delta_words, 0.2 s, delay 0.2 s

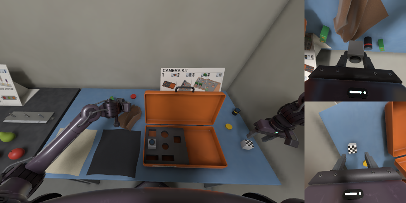R 528 539 227, 0 100 0, -97 0 26, 58. L -168 538 440, 8 71 70, -99 0 12, 44. Base. Head 0 49. Camera 662, 0 75 66, 100 0 0

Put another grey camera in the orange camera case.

R right 0 L left 1 up 1 near 80 ccw 7 close 10 B500500500 E500500
